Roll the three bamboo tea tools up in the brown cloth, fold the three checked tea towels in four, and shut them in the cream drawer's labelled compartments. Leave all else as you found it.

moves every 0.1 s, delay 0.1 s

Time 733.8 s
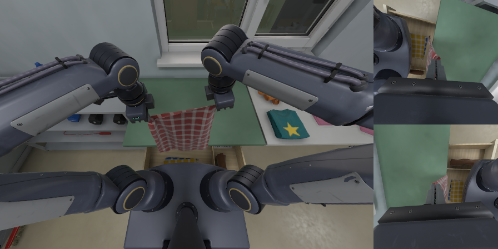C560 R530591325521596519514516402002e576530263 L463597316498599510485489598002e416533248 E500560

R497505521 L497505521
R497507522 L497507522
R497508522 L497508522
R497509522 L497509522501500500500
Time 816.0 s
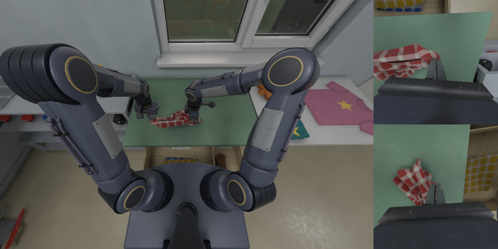C560 R508653348500600500499500400002e559547313 L448651348499600499400499507002e444535296 E500560

R503492500500499500500 L501493500500482500500
R504492500 L501493500501482500500
R504493500 L501493500501483500500
R504493500 L501493499501483500500
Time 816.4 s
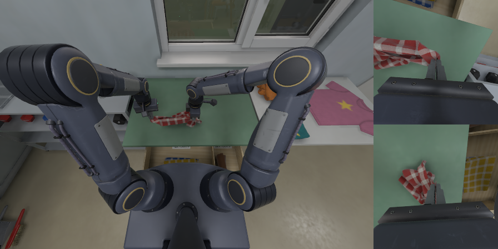C560 R509650348500600500500500400002e561545311 L449648348500600499402499481002e446534294 E500560

R504492500 L501493500501482500500
R504492500 L502493500501482500500
R504493499 L501493500500483500500
R504493499 L501493500500484500500
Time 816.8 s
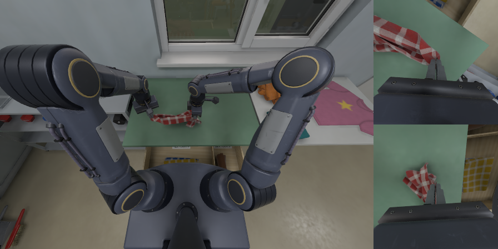C560 R511647349500600500500500400002e562544309 L449646349500600500410500456002e448533292 E500560

R503493500 L501494499500483500500
R504492500 L501494499500483500500
R504492500 L501493500500483500500
R505492499 L501493500501482500500
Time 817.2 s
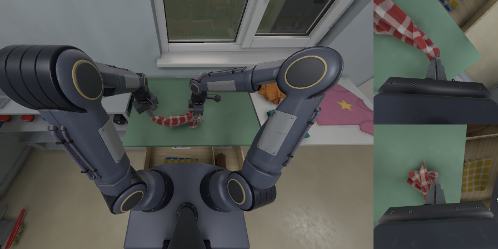C560 R513644349500600500500500400002e564543308 L450643349500600500425500434002e450532290 E500560

R505492500 L501493499501482500500
R505492500500499500500 L501492499501482499500
R505492500 L501492500500481499500e509499496
R505492499 L501493500500481500500
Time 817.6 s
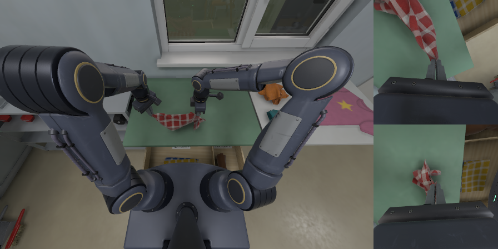C560 R515641349500600500501500400002e566542306 L450640349501600501446501416002e452531288 E500560

R505492500 L501493500500482500500
R505492500 L501493499500482500500
R504493500 L501493499500483500500
R504493500 L501494499500484500500
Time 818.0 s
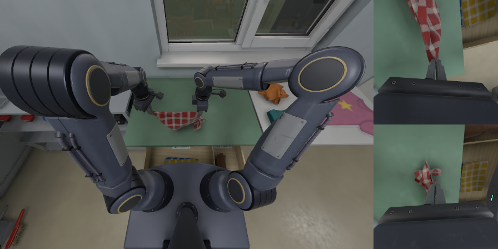C560 R517637350500600500501500400002e567541303 L451637349501600501471501404002e456531287 E500560

R504493500 L501495500500485500500
R504494499 L501495500500487500500
R503495499 L500495499500489500500
R502496499 L500496499500491500500
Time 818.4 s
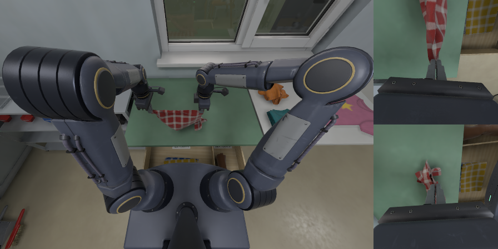C560 R519635350500600500501500400002e569540302 L451635349501600501492501400002e458531285 E500560

R502496499 L501497499500493500500
L500498499
L499498499500498500500
hold
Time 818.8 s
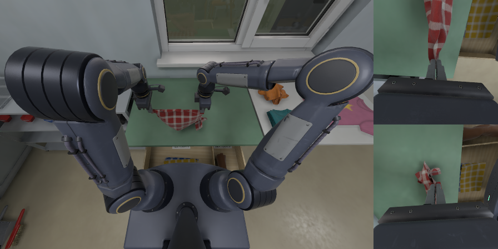C560 R519634350500600500501500400002e569540301 L451634349501600500500500400002e460531285 E500560

hold
L500500499
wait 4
R499499499
hold
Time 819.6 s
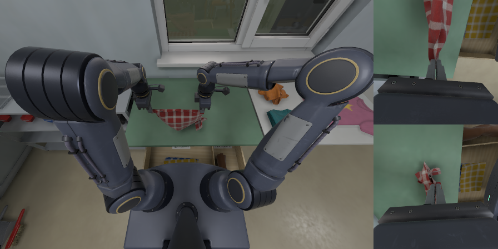C560 R519634350500600500501500400002e569540301 L451634350501600500501500400002e460531285 E500560

hold
hold
R499495499501500500500 L502495499
R497491499502500500500 L503490499501500500500
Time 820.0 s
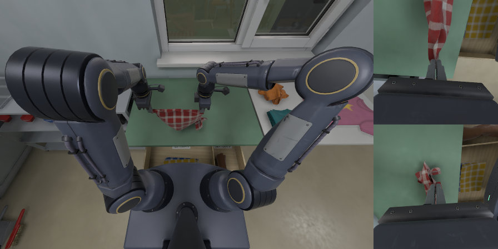C560 R519634350500600500501500400002e569540301 L451634349501600500501500400002e460531285 E500560

R495486499503500500500 L505486499503500500500
R495483500503500500500 L506484500504500500500
R495481500504500500500 L506482500504500500500
R494480500504500500500 L507479500504500500500
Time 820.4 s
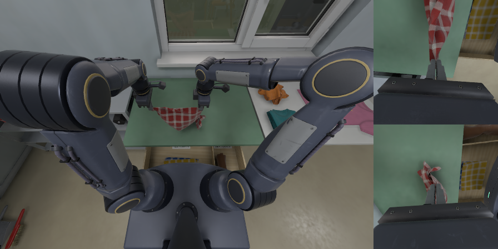C560 R517628350500600504501504400002e569538298 L453628350500600504501504400002e459529281 E500560

R494478500504500500500 L507477499504500500500
R495477500505500500500 L506477499504500500500
R496477499505500500500 L505478500505500500500
R497477499505500500500 L504477500505500500500
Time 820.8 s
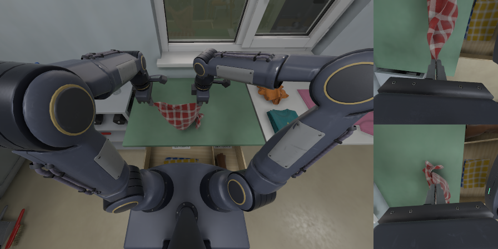C560 R515618350500599511501511401002e569536293 L456618350501599511500511401002e456527273 E500560

R498478499504500500500 L503477499504500500500
R499478499504500500500 L502478499504499500500
R500476499505500500500 L502477499505499500500
R500475499505500500500 L501476498505500501500
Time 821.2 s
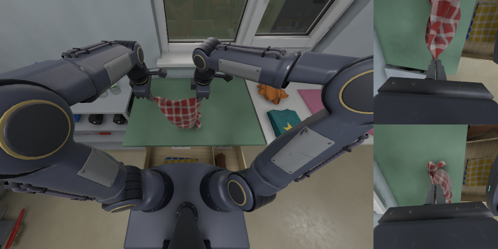C560 R514609350500599517501517401002e570534288 L457609350500598517501517402002e452526267 E500560

R500476499505500500500 L501475498505500500500e492498486
R500475499505500500500 L501475499505500500500e491499487
R499476498505500500500 L501476499505500500500
R499476498505500500500 L501476499505500500500
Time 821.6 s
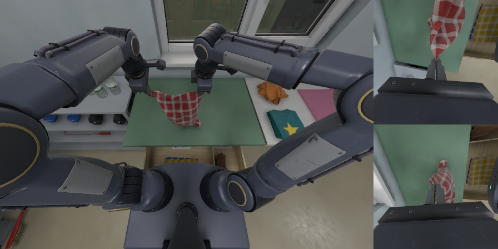C560 R514598350499597524500524403002e571532283 L458598350500597525501525403002e447526260 E500560

R500477499505500499500 L501478498504500500500
R501478499505500499500 L501479498504500500500
R501480498504500500500 L499479498504500500500
R502480497504500500500 L498479497504500500500
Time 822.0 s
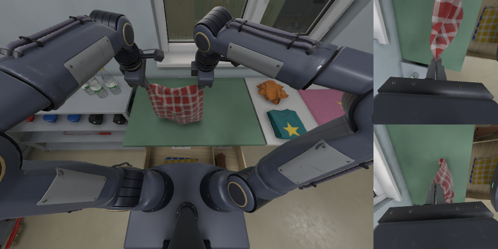C560 R514589350500595531501531405002e571531279 L458589350500595531501531405002e442526256 E500560

R504479497504500500500 L496479497505500500500
R506479497505500500500 L495479497505500501500
R507480496504500500500 L494480496504500501500
R508481496504500500500 L494481495503500500500e503500489
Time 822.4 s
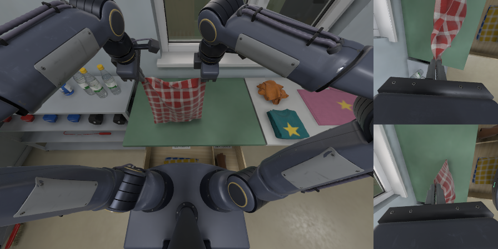C560 R516580349500593537501537407002e573530275 L456580349500593537500537407002e435527252 E500560

R508483496504500500500 L494483496503500500500e514499486
R508485496503500500500 L495485496503500500500e518499487
R506488497502500500500 L496488497503500500500e515499490
R504491498502500500500 L497491498e512499493
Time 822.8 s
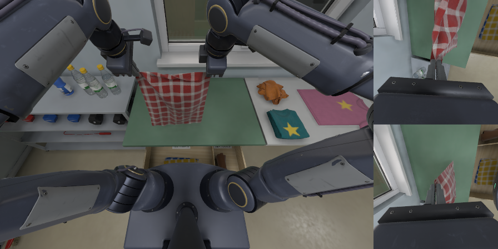C560 R519573348500591541501541409002e575530270 L454573348500591541501541409002e439527248 E500560

R501496498 L498496498501500500500
hold
R500499499
hold
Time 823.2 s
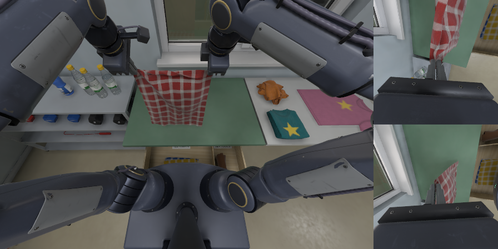C560 R520572348500591542501542409002e575530269 L453572347500591542500542409002e442527246 E500560

hold
hold
hold
hold
